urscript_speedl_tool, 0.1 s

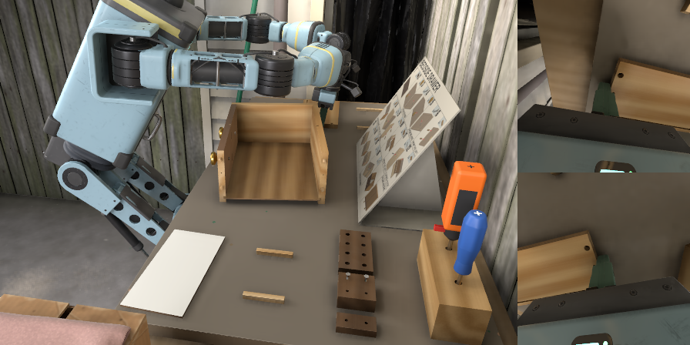R 195 513 1311, -15 99 2, -19 -1 -98, 0. L 242 512 1564, -15 99 3, -18 1 -98, 0. Base. Camera 551, 0 46 89, 100 0 0

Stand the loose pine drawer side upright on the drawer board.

speedl(in_tool([0.000, 0.000, 0.000, 0.00, 0.00, 0.00]), a=5) # right
rq_move(255) # right
speedl(in_tool([0.000, 0.000, 0.000, 0.00, 0.00, 0.00]), a=5) # left
rq_move(255) # left
set_base([0.000, 0.000, 0.00])
